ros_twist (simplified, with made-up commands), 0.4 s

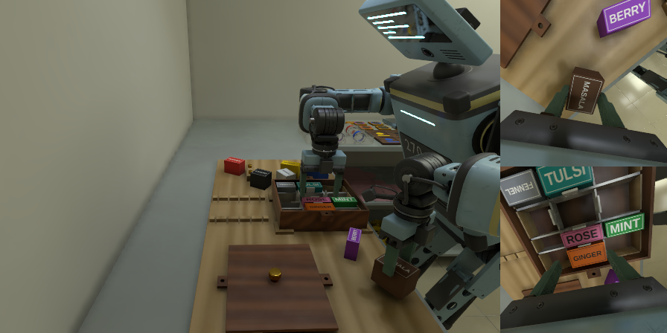R 425 56 113, 0 1 -100, -100 3 0, 84. L 324 320 82, 0 0 -100, -85 -52 0, 53. Base. Camera 663 809 511, -5 -92 -39, -100 5 2

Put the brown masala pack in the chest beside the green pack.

right_twist: {linear: {x: 0.127, y: -0.197, z: -0.009}, angular: {x: -0.01, y: -0.01, z: -0.28}}
right_gripper: {position: 0.082}
left_twist: {linear: {x: 0.056, y: -0.141, z: 0.149}, angular: {x: 0.00, y: -0.01, z: 0.41}}
left_gripper: {position: 0.050}
cmd_vel: {linear: {x: 0.000, y: 0.000}, angular: {z: 0.000}}
